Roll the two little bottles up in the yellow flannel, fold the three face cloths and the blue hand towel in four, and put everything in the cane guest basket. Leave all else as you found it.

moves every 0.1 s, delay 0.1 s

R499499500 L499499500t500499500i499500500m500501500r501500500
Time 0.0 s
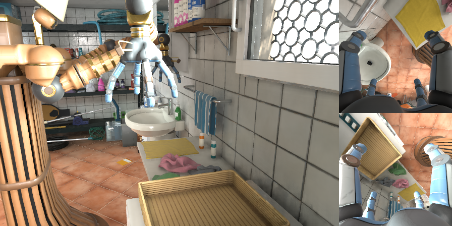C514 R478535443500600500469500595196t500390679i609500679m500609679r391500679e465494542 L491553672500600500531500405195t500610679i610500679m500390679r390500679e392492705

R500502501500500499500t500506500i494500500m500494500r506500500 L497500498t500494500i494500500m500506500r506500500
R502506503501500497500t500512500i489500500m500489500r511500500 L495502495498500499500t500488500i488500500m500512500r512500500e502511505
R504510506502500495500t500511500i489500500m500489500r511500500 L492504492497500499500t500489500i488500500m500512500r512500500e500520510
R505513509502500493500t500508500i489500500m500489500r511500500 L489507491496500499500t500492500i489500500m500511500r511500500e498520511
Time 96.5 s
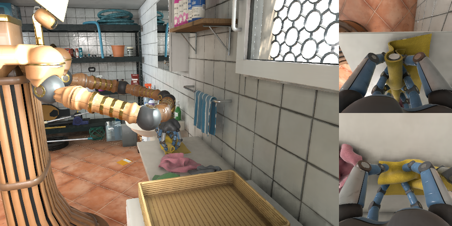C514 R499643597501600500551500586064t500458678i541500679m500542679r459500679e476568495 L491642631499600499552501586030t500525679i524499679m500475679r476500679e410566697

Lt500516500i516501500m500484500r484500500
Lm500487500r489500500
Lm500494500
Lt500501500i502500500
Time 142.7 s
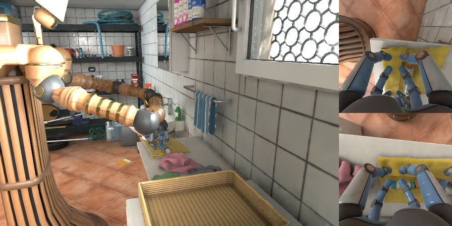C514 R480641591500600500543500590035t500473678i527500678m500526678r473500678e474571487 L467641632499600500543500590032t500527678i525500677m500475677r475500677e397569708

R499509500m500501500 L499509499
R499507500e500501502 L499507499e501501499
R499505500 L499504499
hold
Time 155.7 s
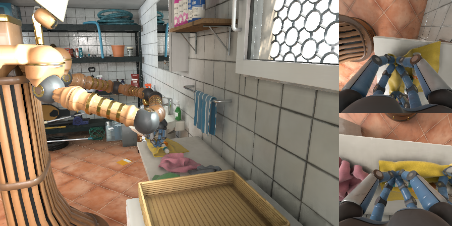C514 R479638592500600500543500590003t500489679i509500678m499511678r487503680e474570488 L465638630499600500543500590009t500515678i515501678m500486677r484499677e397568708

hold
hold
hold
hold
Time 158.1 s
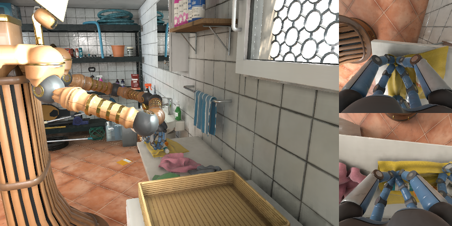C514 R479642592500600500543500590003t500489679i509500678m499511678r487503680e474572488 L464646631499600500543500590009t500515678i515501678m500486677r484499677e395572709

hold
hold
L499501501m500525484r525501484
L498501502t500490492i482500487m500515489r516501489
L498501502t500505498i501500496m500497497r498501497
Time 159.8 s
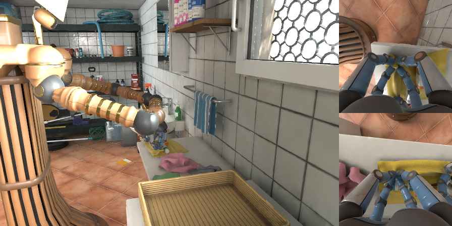C514 R479642592500600500543500590003t500490679i509500678m499511678r487503680e474571488 L464646633500600500543500590014t500518673i515500670m500485671r484500671e394571709

L500494499t500500501i500500501m500501501r502500501
L500494499t500502502i502500502m500498502r499500502
L501494499t500502502i504500503m500497502r497500502
L501495500t500503502i505500503m500496503r496501502
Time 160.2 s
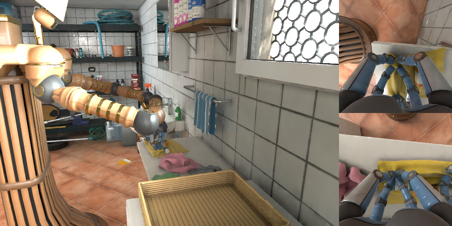C514 R479642592500600500543500590003t500489679i509500678m499511678r487503680e474571488 L464644633499600500543500590018t500521675i517500673m500483674r482499674e394570709

L500496500i505500503m500496503r496501503
Lt500502501i504500502m500496502r496500502
L499498499t500502501i503500502m500497502r497500502
Lm500497501
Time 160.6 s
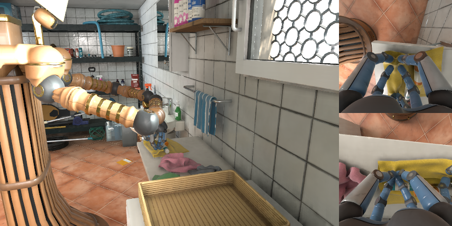C514 R479642592500600500543500590003t500489679i509500678m499511678r487503680e474571488 L464642633499600500543500590026t500523677i523500677m500478677r477500677e394570709

Lt500501501i502500501r498500501
Lt500504501i505500501m500495501r495500501
Lt500505501i506500501m500494501r494500501
hold
hold
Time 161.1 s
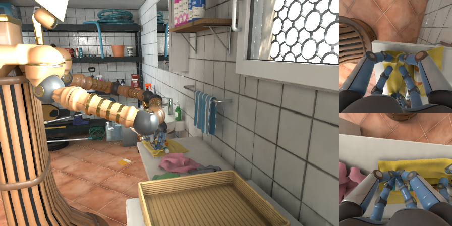C514 R479642592500600500543500590003t500489679i509500678m499511678r487503680e474571488 L464642633499600500543500590036t500528679i528500678m500472678r472500678e395570709

Lt500501500
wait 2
L500500500
L500502500
L499502499
hold
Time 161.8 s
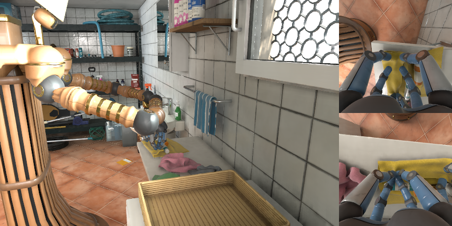C514 R479642592500600500543500590003t500489679i509500678m499511678r487503680e474571488 L464643633499600500543500590039t500530679i530500678m500471678r470500679e394570709

hold
L500499499t500496500i496500500m500504500r504500500
L500499498
L500499497t500496500i496500500m500504500r505500500
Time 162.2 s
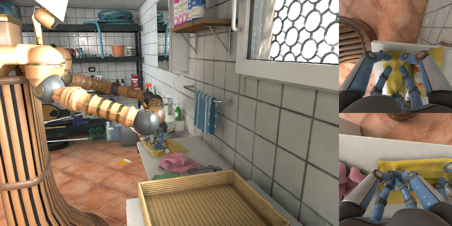C514 R479642592500600500543500590003t500489679i509500678m499511678r487503680e474571488 L465643632499600500543500590034t500527679i527500679m500473679r473500679e395570709

Lt500496500i495500500m500504500r505500500
L500500498t500496500m500504500r505500500
Lt500496500i495500500m500504500r505500500
L499499499t500495500i495500500m500505500r505500500
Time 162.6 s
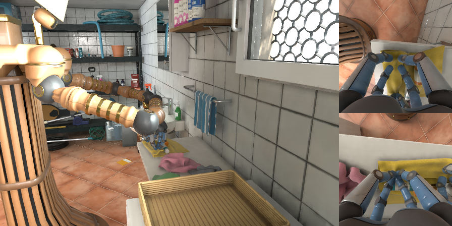C514 R479642592500600500543500590003t500489679i509500678m499511678r487503680e474571488 L465643632499600500543500590025t500522679i522500679m500477679r478500679e395570709

Lt500496500i495500500m500505500r505500500
Lt500495500i495500500m500505500r505500500
Lt500495500i495500500m500505500r505500500
Lt500495500i495500500m500505500r506500500
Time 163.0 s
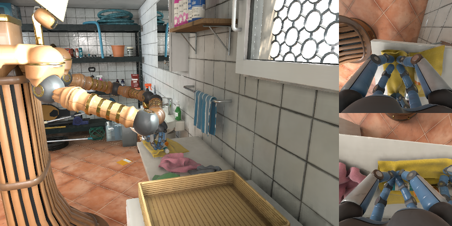C514 R479642592500600500543500590003t500489679i509500678m499511678r487503680e474571488 L465643632499600500543500590013t500516679i517500679m500483679r484500679e395570709

Lt500495500i494500500m500505500r506500500
Lt500495500i494500500m500506500r506500500
R499498499 L499498499t500495500i494500499m500506500r507500499
R499497500 L499496499t500494499i493500499m500507499r509500500
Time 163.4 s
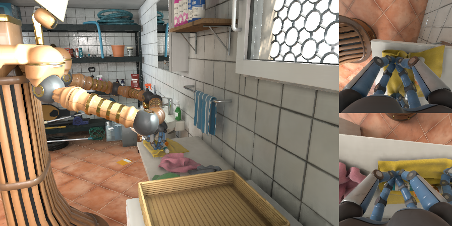C514 R479642592500600500543500590003t500489679i509500678m499511678r487503680e474571488 L465643632499600500543500590005t500512680i512500680m500487680r488500681e395570709

R500495500 L499495499t500493499i491500501m500509501r510500500
R500494500 L500494500t500491499i490500499m500510499r510500498
R500493500 L500492500t500490499i489500497m500511497
R500493500 L500491500t500486492i479500490m500522490r520500490
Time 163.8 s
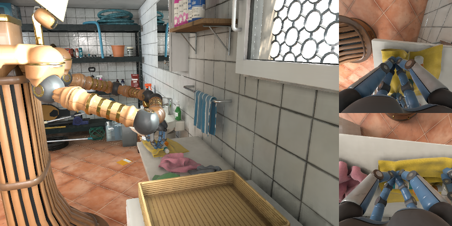C514 R480640592500600500543500590003t500489679i509500678m499511678r487503680e474570488 L465640632499600500543500590002t500511684i510500684m500489684r489500684e396569709

R500492499 L500491499t500478485i468500482m500532482r533500481
R499492499 L500491499t500472480i458500473m500542473r543500473
R499493499 L500492500t500496497i496500496m500504496r505500496
R500495500 L499494500t500496497i498499496m500502496r503499495
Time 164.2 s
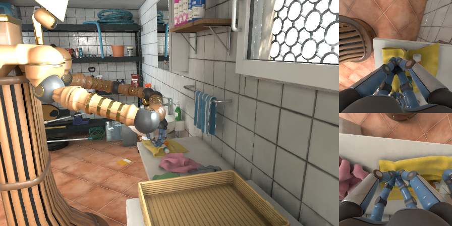C514 R480637592500600500543500590003t500489679i509500678m499511678r487503680e475569488 L465637631500600500543500590001t500511682i509501683m500491683r490501684e396567709

R500496500 L499495500m500502495r503500495
R500497500 L500496500
Lt500495497i493501496m500507496r507501496
L499499499t500495496i492501495m500509495r508501495
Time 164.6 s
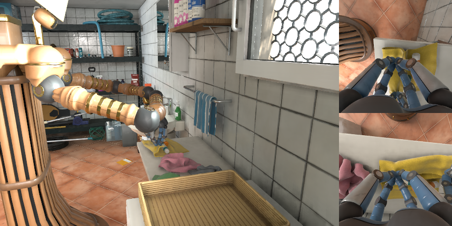C514 R480636593500600500543500590003t500489679i509500678m499511678r487503680e475568488 L465636632499600500543500590002t500510680i511499681m500488681r489499681e396567709

R499499499 Lt500494496i491501495r509501495
Li491501495m500510495
hold
L502498502t500497498i494501496m500506496r506501496
L507497505t500503498i501500497m499500497r499501497
L512496508t500508499i507500498m499494498r493501498
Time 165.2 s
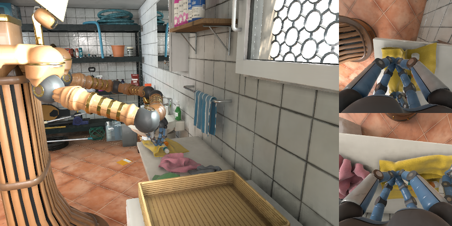C514 R480636592500600500543500590003t500489679i509500678m499511678r487503680e475568488 L466635632499600500543500590002t500510680i511499681m500488681r488500681e396567709

L516496510t500508500i507500499m499493499r493500499
L519497512m500495500
L521498512t500501500i502500500e508493496
L522498512r499500500
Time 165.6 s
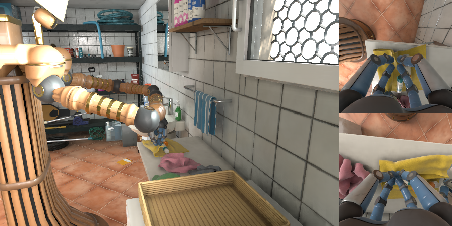C514 R480636592500600500543500590003t500489679i509500678m499511678r487503680e475568488 L475634638499600500543500590017t500519679i518499679m499482679r481500679e399564708

L522499512r501500500
L522502511
L523504511m501501500
L522507510t500499500
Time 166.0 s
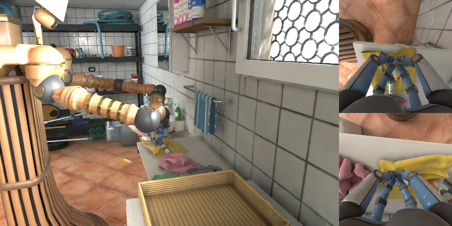C514 R480636592500600500543500590003t500489679i509500678m499511678r487503680e475568488 L486635643499600500543501590016t500518679i518499679m499482679r482500679e403563705

L519508509i499501500r501500500
L513509506
L507509504e505502495
L503510501e504501496
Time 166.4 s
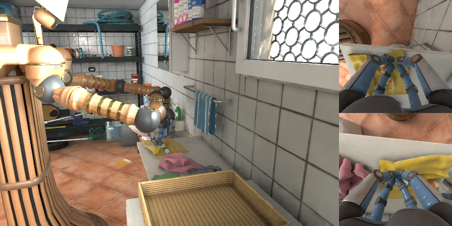C514 R480636592500600500543500590003t500489679i509500678m499511678r487503680e475568488 L492640646499600500543500590014t500517679i517500679m500483679r483500679e405564703

L501511500e502506496
L500511500e501508496
L499511500
L499508499
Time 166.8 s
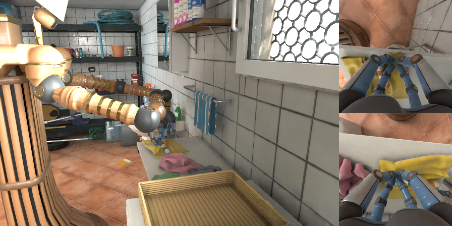C514 R480636592500600500543500590003t500489679i509500678m499511678r487503680e475568488 L493645647499600500543500590014t500517679i517500679m500483679r483500679e405567702

L499505499
hold
L499500500
hold
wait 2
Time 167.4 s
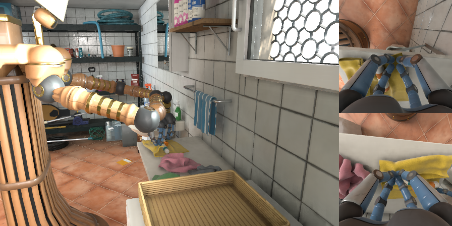C514 R480636592500600500543500590003t500489679i509500678m499511678r487503680e475568488 L493647647499600500543500590014t500517679i517500679m500483679r483500679e405568702

hold
L499500499
L499501499
L499501500
L499501500
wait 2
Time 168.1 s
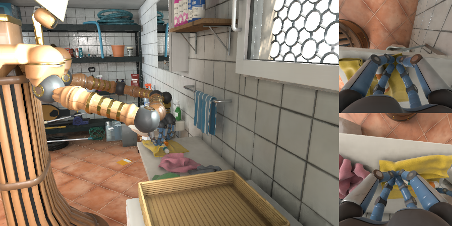C514 R480636592500600500543500590003t500489679i509500678m499511678r487503680e475568488 L493647647500600500543500590014t500517679i517500679m500483679r483500679e405568702

hold
L501500500
L503501500
L504501501
L505501501i500499501
L507501502t500500501
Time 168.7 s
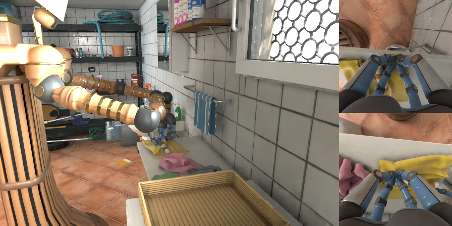C514 R480636592500600500543500590003t500489679i509500678m499511678r487503680e475568488 L495647647499600500543500590014t500516678i517500679m500483679r484500679e406568700

L508501502
L508501502r499501500
L508501502t500501501i501501500
L509501503t500502501m499501500
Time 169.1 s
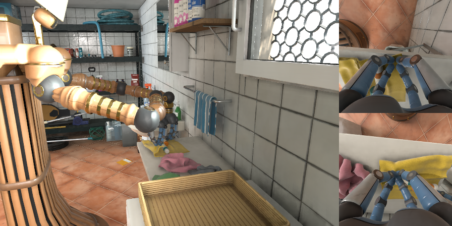C514 R480636592500600500543500590003t500489679i509500678m499511678r487503680e475568488 L498647648499600500543500590013t500515679i516499679m500483679r484500678e408568698

L509501502
L508502502
L506501502t500503501m499500500r499500501
L505501502
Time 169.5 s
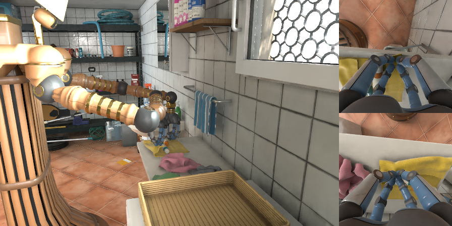C514 R480636592500600500543500590003t500489679i509500678m499511678r487503680e475568488 L502647649499600500543500590012t500515679i516500679m500484679r484500678e410567697

L505501502m499499500
L503501501i501501501
hold
Lt500503500i501501500r498500501
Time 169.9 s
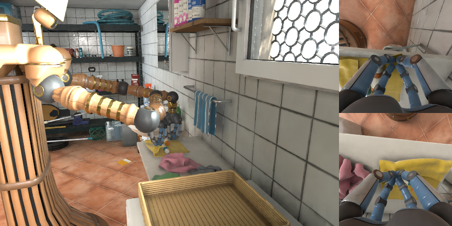C514 R480636592500600500543500590003t500489679i509500678m499511678r487503680e475568488 L504647649499600500543500590013t500516679i517500679m500484679r484500679e411567696

Li501501500
hold
L499498500
L499494500t500499500i498500499m500502499r502500499
L498490499t500495498i493499496m500507496r508500496
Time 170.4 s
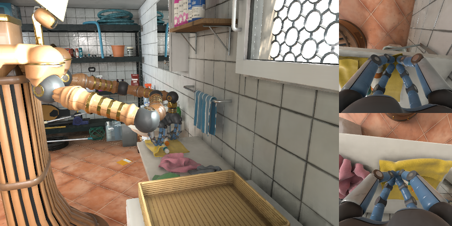C514 R480636592500600500543500590003t500489679i509500678m499511678r487503680e475568488 L504647649499600500543500590015t500518679i517501679m499484679r483500679e411567696

L497485498t500492496i488499494m501512494r513500493
L496483497t500500501i502500501m501497501r498500501
L495483496i505500503m500495503
L493484494
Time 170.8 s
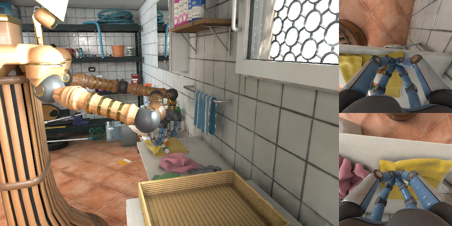C514 R480636592500600500543500590003t500489679i509500678m499511678r487503680e475568488 L503641649500600500543500590009t500515678i513500677m500487677r487500677e410564697

L492484493r497500501
R499499500 L491485491e501494501
L489487489e503492500
L489489489e501496500
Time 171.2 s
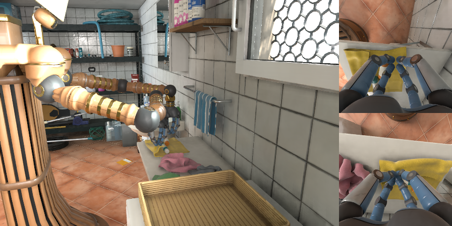C514 R480636593500600500543500590003t500489679i509500678m499511678r487503680e475568488 L499634645500600500543500590013t500517679i516500679m500484679r483500679e410561699

L490491489e501500499
L492494491e502500498
L494496493
hold
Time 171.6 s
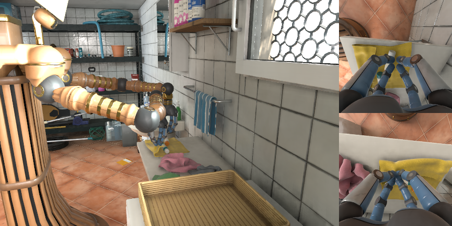C514 R480635593500600500543500590003t500489679i509500678m499511678r487503680e475568488 L496631641500600501543500590013t500517679i516500679m500484679r483500679e409560700

hold
hold
L498500497500501500500t500504500i505500500m500495500r496500500
L497500494500503500500t500510500i510500500m500490500r490500500
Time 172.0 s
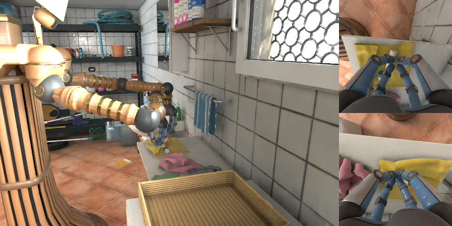C514 R480636593500600500543500590003t500489679i509500678m499511678r487503680e475568488 L495631640499600500543500590014t500517679i516500679m500484679r483500679e410561699

L496502491500505500500t500515500i515500500m500485500r485500500
L496503489500506500500t500517500i518500501m500482501r483500501
L496504488500507500500t500512500i514500501r486500501
L496505488500508500500t500507500m500492500
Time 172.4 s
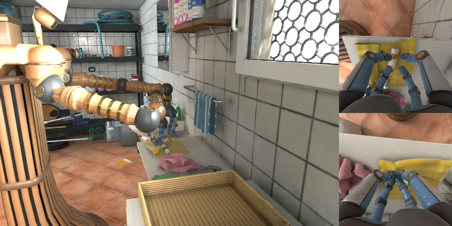C514 R480636592500600500543500590003t500489679i509500678m499511678r487503680e475568488 L494632637499600500549500587043t500532679i530500679m500470679r470500679e410561699

L496506490500508500500r496500500
L497506493500508500500
L498507496500506500500m500499500
L498508498500503500500
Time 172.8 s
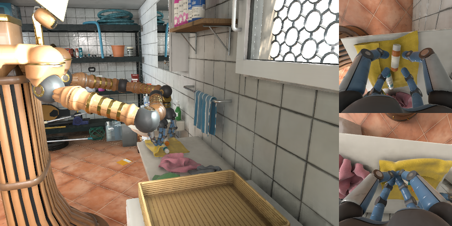C514 R480636592500600500543500590003t500489679i509500678m499511678r487503680e475568488 L493635633499600501560500580057t500539679i538500679m500462679r461500679e411563697

L499509500
L499509500500501500500
L499510500
L499511500e500505498
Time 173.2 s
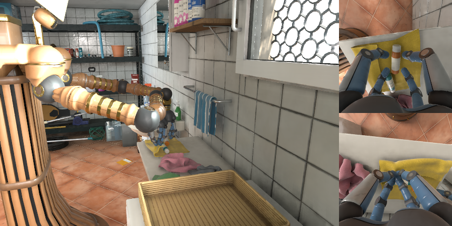C514 R480636593500600500543500590003t500489679i509500678m499511678r487503680e475568488 L493639633499600501562500578058t500539679i538500679m500462679r461500679e411565696

L499511500e500505498
L499509500e500504498
L498507499
L499504499
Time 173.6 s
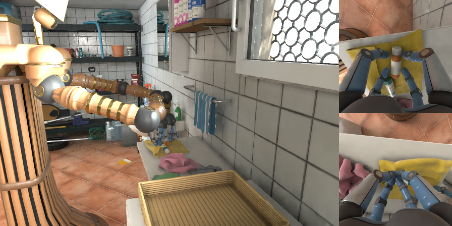C514 R480635592500600500543500590003t500489679i509500678m499511678r487503680e475568488 L493644633499600501562500578058t500539679i538500679m500462679r461500679e411567696

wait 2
L499499500
hold
Lt500497500i496500500m500503500r503500500
Lt500491500i490500500m500508500r509500500
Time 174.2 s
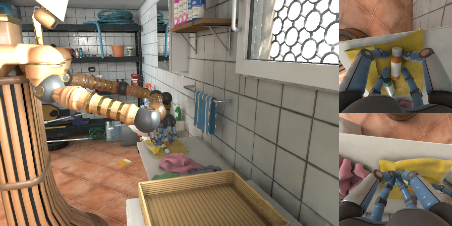C514 R480636592500600500543500590003t500489679i509500678m499511678r487503680e475568488 L493645633499600501562500578057t500538679i538500679m500462679r462500679e411567696

Lt500488500i487500500m500512500r513500500
Lt500487500i487500499m500512500r513500500
Lt500499499i497500498m500502499r502500499
Lt500497497i493501495m499506496r505499496
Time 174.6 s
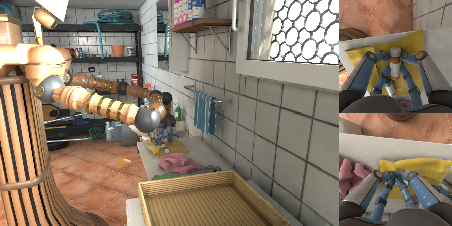C514 R480636592500600500543500590003t500489679i509500678m499511678r487503680e475568488 L493645633499600501562500578041t500529681i530499681m501469681r470501681e411567696

Lt500494495i488502493m499510493r509499493
Lt500492496i487502494m499512494r512498494
hold
Lm498510496r510497496
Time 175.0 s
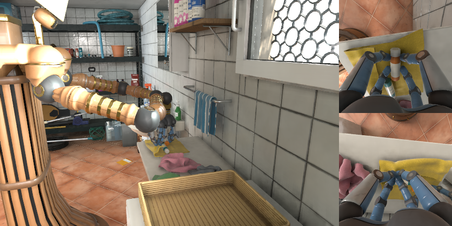C514 R480636592500600500543500590003t500489679i509500678m499511678r487503680e475568488 L493645633499600501562500578039t500529678i529499679m501470678r471501678e411567696

Li488503495
Lm497510496
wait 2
L498497500
L497496500
L496496499500498499500i488504495r510496496
L494498498500497500500
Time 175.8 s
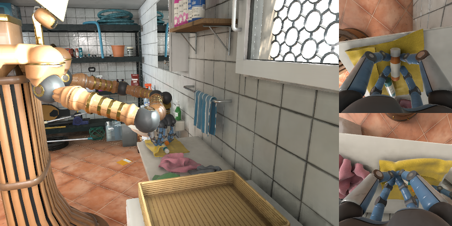C514 R480636592500600500543500590003t500489679i509500678m499511678r487503680e475568488 L492644633499600501562500579039t500529678i529499679m501470678r471501678e410567697

L492499497500496500500
L491499497500495500500
L491499497500494500500i488505495m496510496
L490499496500494500500
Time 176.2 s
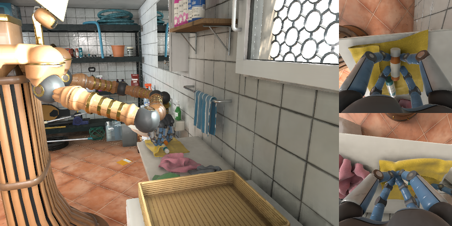C514 R480636592500600500543500590003t500489679i509500678m499511678r487503680e475568488 L489644632500600501556500583039t500529678i529499679m501470678r471501678e409568698

L490499496500495500500
L491499496500495500500
L493500497500496501500
L494500498500497501500i488506494r511495495
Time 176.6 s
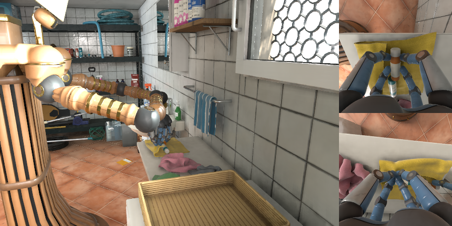C514 R480636592500600500543500590003t500489679i509500678m499511678r487503680e475568488 L486644630500600501550500587039t500529678i529499679m501470678r471501678e407569698

L496501498
L497501499
L498500499
hold
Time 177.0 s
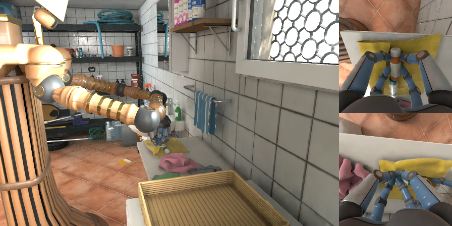C514 R480636592500600500543500590003t500489679i509500678m499511678r487503680e475568488 L484645630499600501547500588039t500529678i528500679m501470678r471501678e407570698

hold
L499499500500500499500t500496498i494503497m497505498r505497498
Lt500501500i499500500m500501500r501500500
Li501500500m500499500r499500500
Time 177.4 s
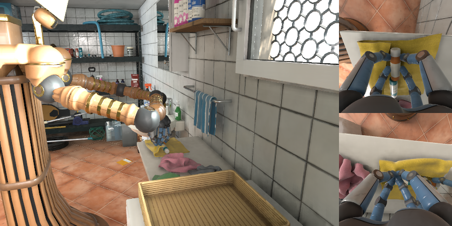C514 R480636592500600500543500590003t500489679i509500678m499511678r487503680e475568488 L484645630500600501547500588040t500530678i529499679m501470679r470501679e407570699

Lt500502500i501500500m500498500r498500500
Lt500502500i502501500m499498500r498499500
Lt500503500i503501500m499497500r497499500
Lt500506500i507501499m499494500r494499500
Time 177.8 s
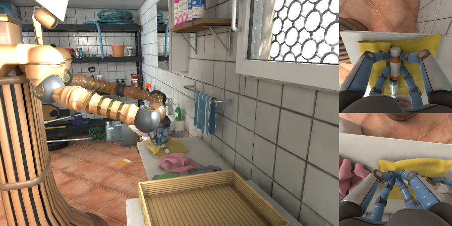C514 R480636592500600500543500590003t500489679i509500678m499511678r487503680e475568488 L484645630500600501547500588045t500532679i531499679m501468679r468501679e407570699

Lm499495500
hold
hold
hold
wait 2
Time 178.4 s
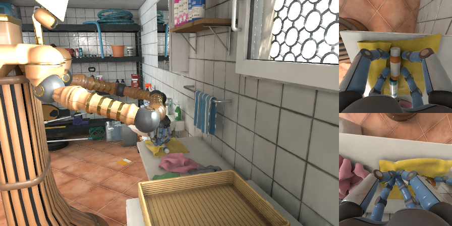C514 R480636592500600500543500590003t500489679i509500678m499511678r487503680e475568488 L484645630500600501547500588055t500538679i538500678m500463679r463500679e407570699

hold
L499495499
L499491499
L499487500e504491500
L499484500
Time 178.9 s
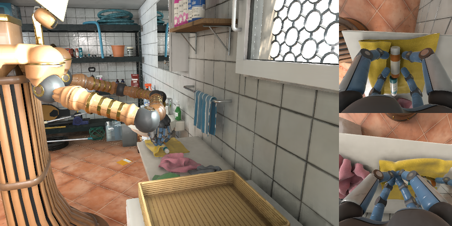C514 R480636592500600500543500590003t500489679i509500678m499511678r487503680e475568488 L484642630500600501547500588055t500538679i538500678m500463679r463500679e407568699

L499485500
L498489500
L495493501500499500500
L491496502500498500500
